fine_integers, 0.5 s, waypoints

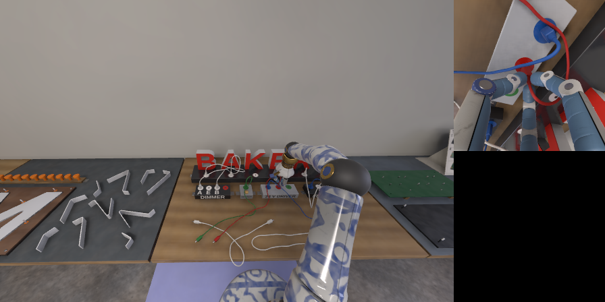R 622 -164 79, 17 -1 -99, 99 -2 17, 7, tips 0 -12 146, 9 5 147, -11 6 147. Base. Camera 28 149 716, 82 -2 -58, -2 -100 0
62172,-16430,7894,21521,21083,1673,742,0,-1220,14646,925,518,14703,-1077,600,14673,0,0,0

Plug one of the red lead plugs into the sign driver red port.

61771,-16189,7396,21519,21078,1679,0,0,-17,14202,-612,-398,13910,427,-285,13981,-6,11,0
